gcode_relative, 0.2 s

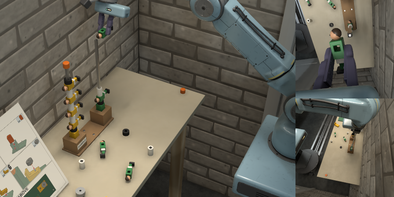R 704 86 369, -1 36 -93, 100 3 1, 17. Camera -48 1194 1150, 37 -69 -62, -88 -47 1

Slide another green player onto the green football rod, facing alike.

G91 G1 X2.5 Y0.6 Z-2.1 A-0.2 B0.1 C-0.3 S9.4
